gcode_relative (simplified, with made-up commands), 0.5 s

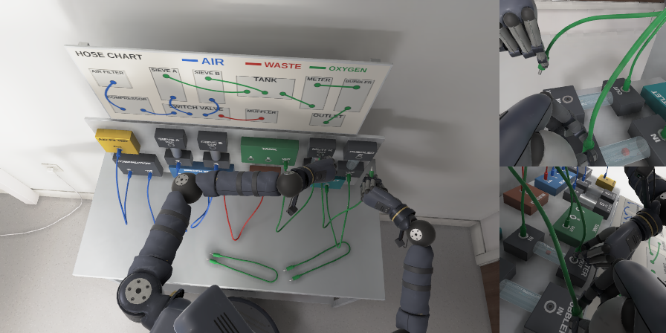R 681 -186 392, 89 36 -27, -38 93 0, 1, tips 15 35 124, 16 57 125, 7 45 63, -10 43 56, -22 42 51. L 674 -29 357, 72 27 -64, -35 94 0, 1, tips 16 -34 123, 17 -56 125, 6 -45 63, -10 -43 56, -22 -42 51. Base. Camera 116 -62 1442, 37 20 -91, 46 -89 -1

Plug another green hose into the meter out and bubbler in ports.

T1 G91 G1 X0.0 Y0.0 Z0.0 A0.0 B0.0 C0.0 S0.3
T2 G91 G1 X1.6 Y1.6 Z0.1 A0.0 B0.0 C0.0 S0.3
